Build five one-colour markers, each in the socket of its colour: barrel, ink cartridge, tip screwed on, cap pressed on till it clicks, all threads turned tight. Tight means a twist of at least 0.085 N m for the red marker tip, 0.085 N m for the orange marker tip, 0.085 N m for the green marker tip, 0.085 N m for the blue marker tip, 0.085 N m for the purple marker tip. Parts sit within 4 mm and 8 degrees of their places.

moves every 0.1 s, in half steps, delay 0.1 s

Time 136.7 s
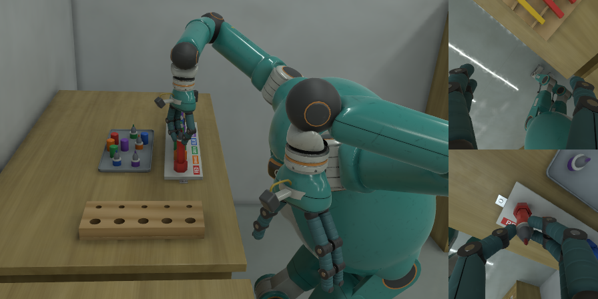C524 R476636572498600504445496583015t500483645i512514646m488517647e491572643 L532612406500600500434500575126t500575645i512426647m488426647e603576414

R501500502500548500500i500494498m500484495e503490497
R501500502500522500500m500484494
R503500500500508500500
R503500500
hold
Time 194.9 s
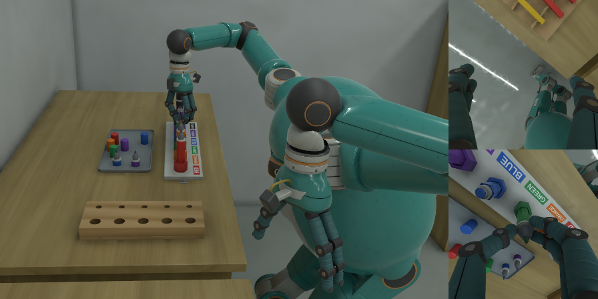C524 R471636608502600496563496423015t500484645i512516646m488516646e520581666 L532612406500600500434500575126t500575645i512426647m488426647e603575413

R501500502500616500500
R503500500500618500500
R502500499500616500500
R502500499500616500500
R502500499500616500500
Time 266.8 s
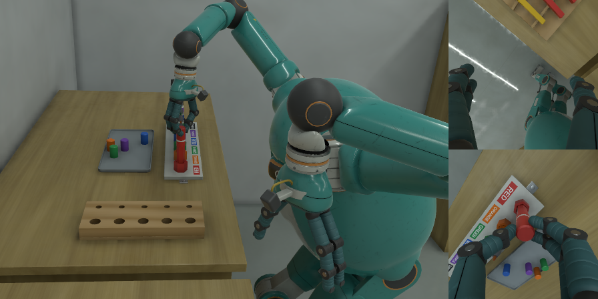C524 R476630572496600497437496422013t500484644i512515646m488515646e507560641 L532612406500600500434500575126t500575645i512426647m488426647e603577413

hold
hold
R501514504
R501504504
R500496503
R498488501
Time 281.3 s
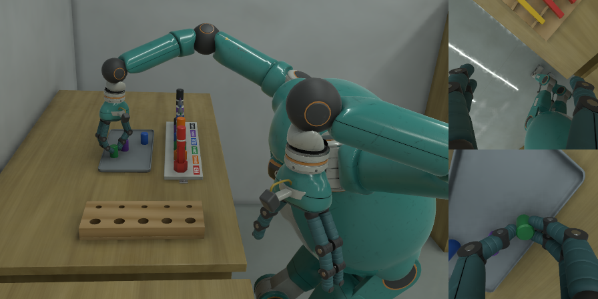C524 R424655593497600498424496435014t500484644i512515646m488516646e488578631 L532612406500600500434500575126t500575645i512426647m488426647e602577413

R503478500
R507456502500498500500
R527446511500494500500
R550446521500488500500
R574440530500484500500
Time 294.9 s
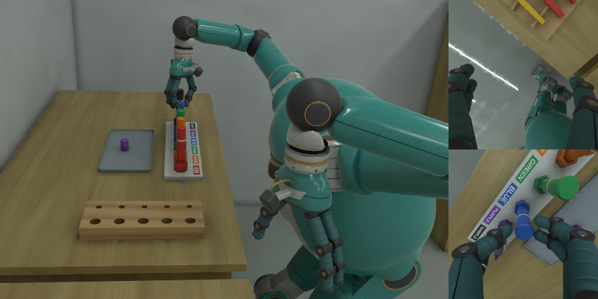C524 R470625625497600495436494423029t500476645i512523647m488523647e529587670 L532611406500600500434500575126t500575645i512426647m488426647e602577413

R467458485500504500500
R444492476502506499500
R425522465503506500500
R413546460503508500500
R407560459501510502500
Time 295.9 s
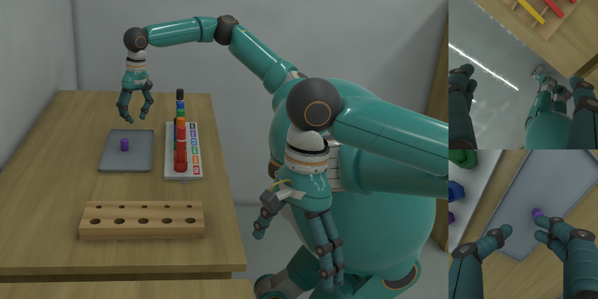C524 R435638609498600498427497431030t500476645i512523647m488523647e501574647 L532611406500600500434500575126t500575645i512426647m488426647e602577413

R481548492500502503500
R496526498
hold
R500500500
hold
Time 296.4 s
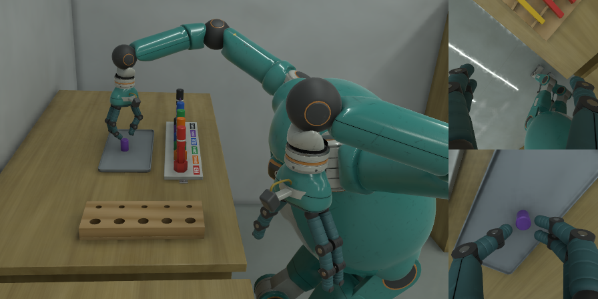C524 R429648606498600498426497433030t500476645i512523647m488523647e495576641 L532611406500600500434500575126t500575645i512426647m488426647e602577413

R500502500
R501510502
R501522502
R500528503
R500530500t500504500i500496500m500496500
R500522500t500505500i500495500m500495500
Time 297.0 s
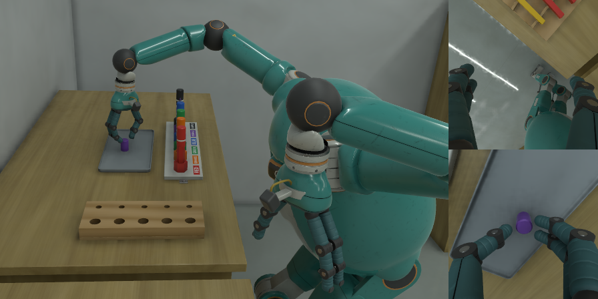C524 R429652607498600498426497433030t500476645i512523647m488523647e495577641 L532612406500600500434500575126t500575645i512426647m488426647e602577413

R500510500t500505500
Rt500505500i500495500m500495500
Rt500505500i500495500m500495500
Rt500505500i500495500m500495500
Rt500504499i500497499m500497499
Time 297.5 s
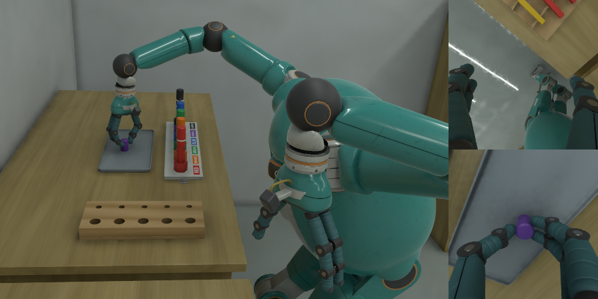C524 R429655607497600498426496433017t500483646i512517647m488517647e495578641 L532612406500600500434500575126t500575645i512426647m488426647e603577413

R500502500t500512494i500491496m500491496
Rt500521490i500485493m500484493
Rt500523488i500483492m500482492
Ri500483493
hold
hold
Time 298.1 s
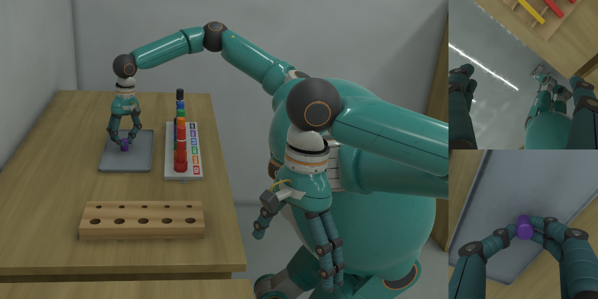C524 R429655607498600498426497433014t500485645i512516646m488516646e494578641 L532612406500600500434500575126t500575645i512426647m488426647e602577413

R503476503m500482493
R506454508
R524442527500498500500
R545442549
R561440569500496500500
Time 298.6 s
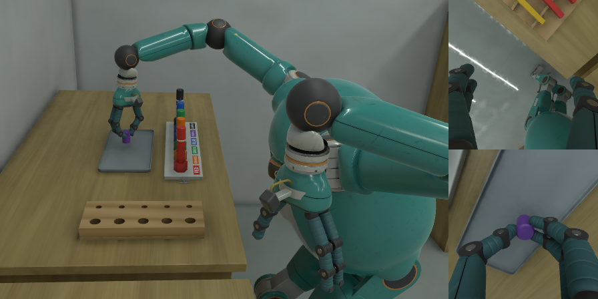C524 R431647609498600498426497432014t500485645i512516646m488516646e498576644 L532612406500600500434500575126t500575645i512426647m488426647e603577413

R570438580
R575438583499496498500
R575438583500496497500
R577438585500496497500
R574442581502496499500
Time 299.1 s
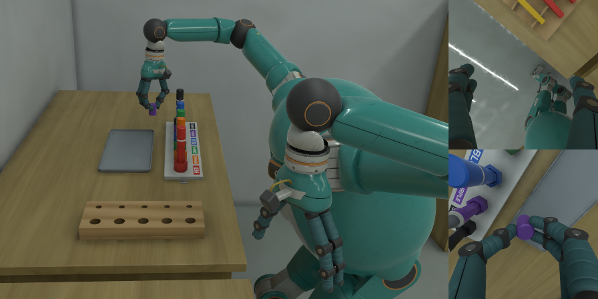C524 R450630630497600497429496430014t500485645i512516646m488516646e519580663 L532612406500600500434500575126t500575645i512426647m488426647e602577413

R563450570502496499500
R548460556
R525478531500498497500
R508494509
hold
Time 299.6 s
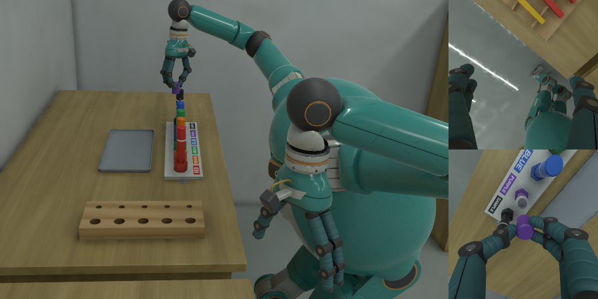C524 R465619647498600497431496428014t500485645i512516646m488516646e531589671 L532611406500600500434500575126t500575645i512426647m488426647e603577413

hold
R511502488e510498502
R519504479498500501500
R519506482
R513508487
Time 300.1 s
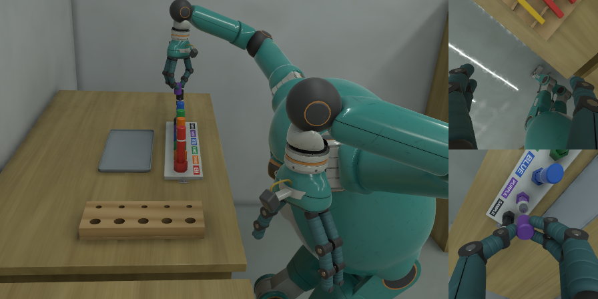C524 R467619644498600497431496428014t500485645i512516646m488516646e533589671 L532611406500600500434500575126t500575645i512426647m488426647e603577413

R506516492
R502522496
R500526500
R500530500
R500526500
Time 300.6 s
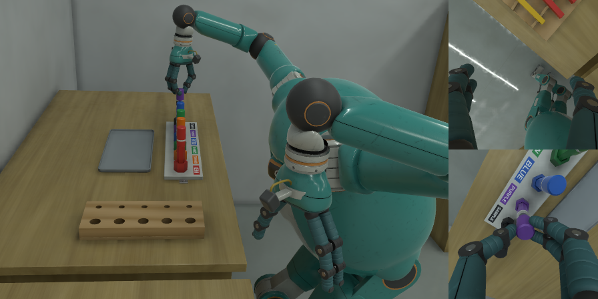C524 R469624643498600497431496428014t500485645i512516646m488516646e534591672 L532612406500600500434500575126t500575645i512426647m488426647e603577413

R501520502
R500516500
R500514500
R500514500
R500520503500500500500
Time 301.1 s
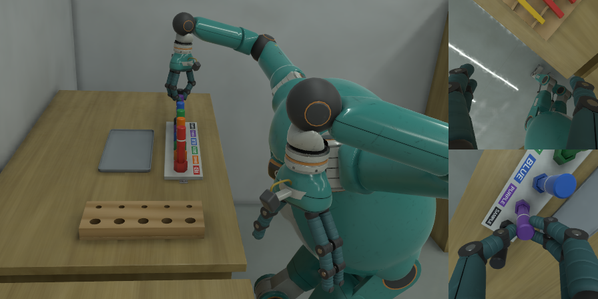C524 R469629642497600496431496428014t500485644i512516646m488516646e536592673 L532612406500600500434500575126t500575645i512426647m488426647e603577413

R500524503
R500526503
hold
hold
R501514504
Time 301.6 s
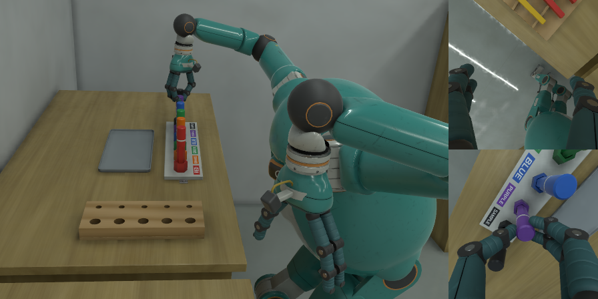C524 R468630642496600496431495427013t500485644i512515645m488516646e536593673 L532612406500600500434500575126t500575645i512426647m488426647e603577413

R501504504
R500496503
R501488502
hold
hold
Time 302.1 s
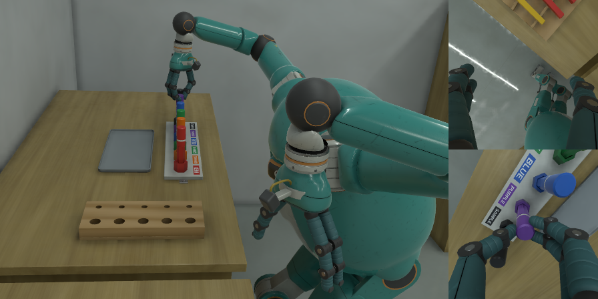C524 R469628643497600496431495428014t500484644i512516646m488516646e536592673 L532611406500600500434500575126t500575645i512426647m488426647e603577413

R500498500
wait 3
R500506500t500511496i500491497m500491497
R500510500t500499500i500499500m500499500
R500508500t500499500i500501500m500501500
R500504500t500498499i500503500m500503500
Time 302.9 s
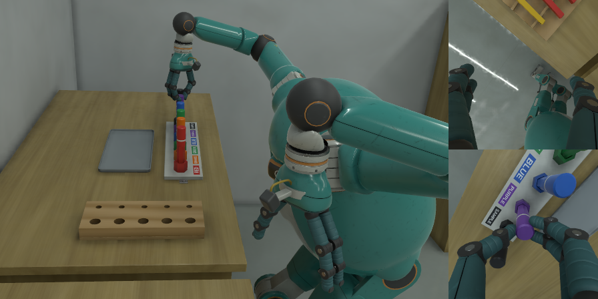C524 R469629643497600496431495428015t500483645i512516646m488516646e536592673 L532611406500600500434500575126t500575645i512426647m488426647e603577413

Rt500498499i500504500m500504500
Rt500497500i500504500m500504500
R500500500
R500494500t500497501i500502500m500503500
R504476499500498500500i500502500
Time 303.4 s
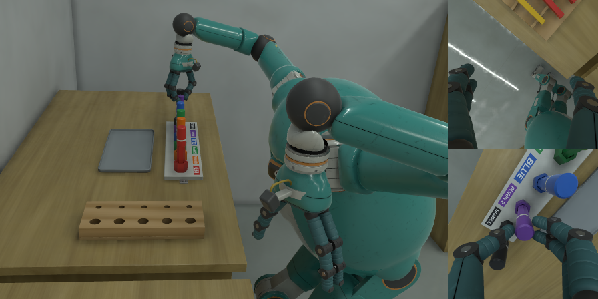C524 R469629643497600496431496428024t500479645i512520646m488521646e536592673 L532611406500600500434500575126t500575645i512426647m488426647e603577413

R512458493500492500500t500498500
R529442482502476499500t500498500
R545436473503464497500t500495500i500505500m500504500
R547446472503464497500t500494500i500506500m500506500e502492499
R542460476503468497500m500505500e512480498
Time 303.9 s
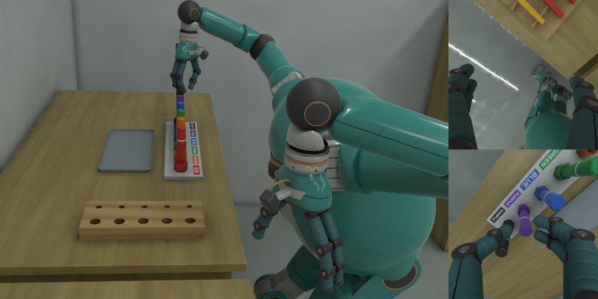C524 R475617639498600497443497418030t500476645i512523646m488523646e535592672 L532611406500600500434500575126t500575645i512426647m488426647e603577413

R539464478503470497500e520464496
R536466478502472499500e522462495
R536466478502472499500e522464495
R530472483502476499500e517472496
R514484491e507482496
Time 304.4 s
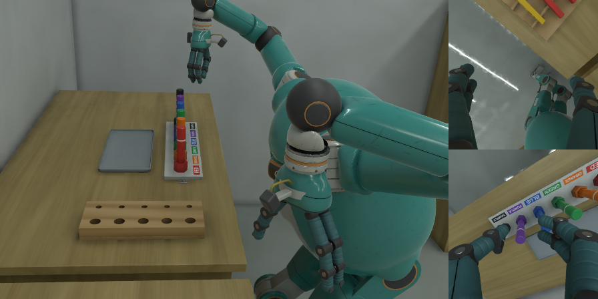C524 R486607633500600500469500405039t500471645i512528646m488528646e539584672 L532612406500600500434500575126t500575645i512426647m488426647e602577413

hold
hold
R500502500500500500500
hold
hold
hold
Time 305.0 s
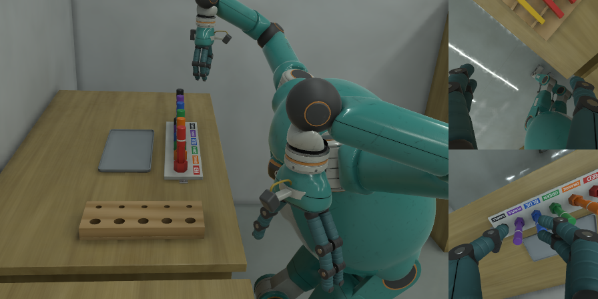C524 R487605632500600500474500403040t500471645i512528646m488528646e541581671 L532612406500600500434500575126t500575645i512426647m488426647e602577413

hold
R500500503
hold
hold
hold
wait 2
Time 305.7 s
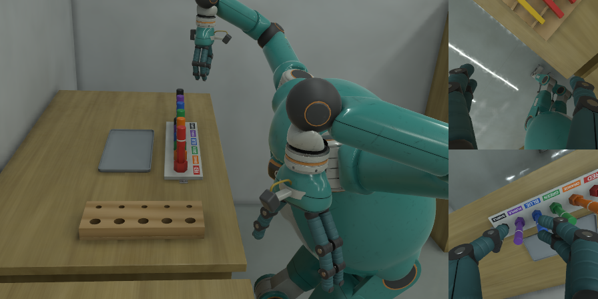C524 R487605632500600500474500403040t500471645i512528646m488528646e541582671 L532612406500600500434500575126t500575645i512426647m488426647e602577413

hold
hold
hold
hold
hold
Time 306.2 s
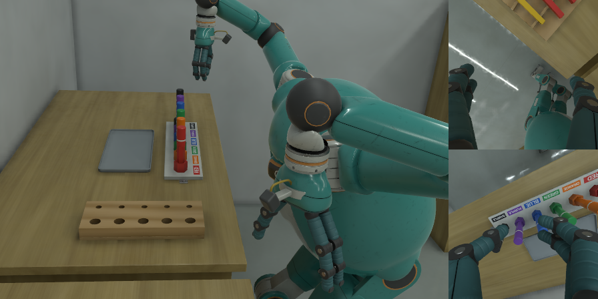C524 R487605632500600500474500403040t500471645i512528646m488528646e541582671 L532612406500600500434500575126t500575645i512426647m488426647e602577413

done
